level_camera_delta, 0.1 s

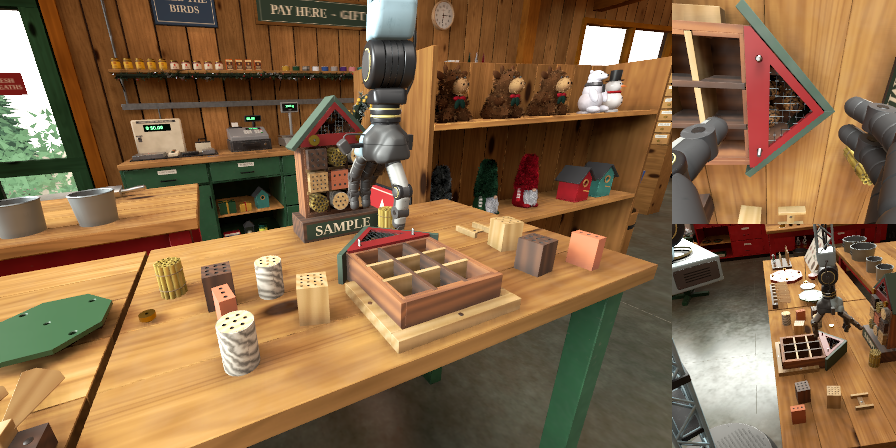R 89 193 645, -4 100 5, -38 -6 92, 115, tips 0 -70 176, 30 68 178, 0 68 178, -30 124 157. Base. Camera 325, -2 33 94, 100 5 0

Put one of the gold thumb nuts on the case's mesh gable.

R524500499500503500501t500500500i500500500m500500500r500500500 B512500510
